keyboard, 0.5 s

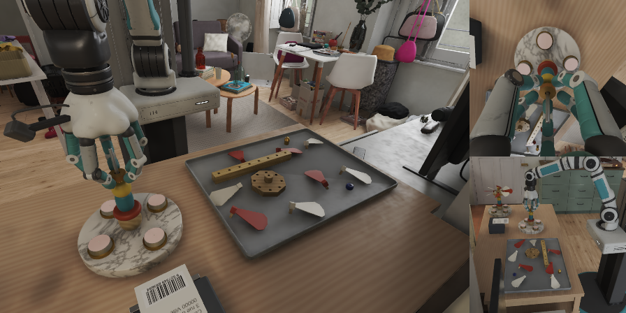R -198 269 345, 0 100 0, 5 0 100, 33, tips 0 -25 146, 23 -7 146, 14 20 146, -14 19 146, -23 -7 146. Base. Camera 431, 2 56 83, 100 -3 0

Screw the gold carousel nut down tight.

> f2 x25 thumb 0 6 -2 index -6 2 -3 middle -5 -7 -3 ring 6 -7 -3 little 8 3 -3
